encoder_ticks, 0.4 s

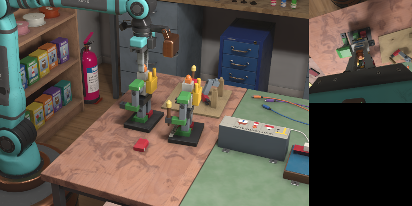R joints 20 -2 93 0 88 5, 606 -201 224, 1 0 -100, 42 91 0, 20. Camera 607 -1789 937, 2 88 -48, 100 -3 0
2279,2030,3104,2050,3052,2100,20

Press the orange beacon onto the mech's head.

2279,2029,3104,2050,3054,2100,34
